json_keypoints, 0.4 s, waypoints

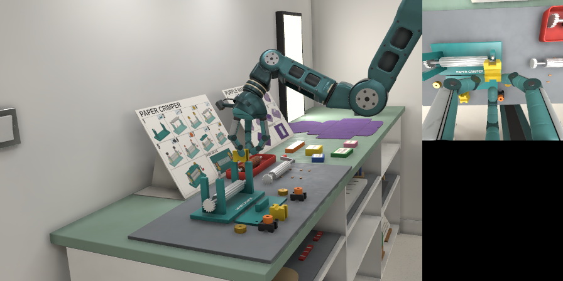R 526 -112 1007, 7 -3 -100, -85 -53 -4, 23, tips 0 -23 152, 21 12 152, -10 6 148. Base. Camera 560 1089 1277, 6 -98 -19, -100 -4 -7
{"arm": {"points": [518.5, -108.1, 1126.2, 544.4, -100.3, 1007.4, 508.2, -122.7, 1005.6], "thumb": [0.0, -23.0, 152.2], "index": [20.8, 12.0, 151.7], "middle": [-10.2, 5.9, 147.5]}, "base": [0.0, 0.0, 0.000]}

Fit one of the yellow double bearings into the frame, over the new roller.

{"arm": {"points": [518.9, -109.2, 1114.8, 538.5, -105.4, 995.7, 515.0, -119.9, 994.6], "thumb": [0.0, -14.5, 149.0], "index": [10.9, 6.7, 147.3], "middle": [-10.2, 5.6, 147.5]}}
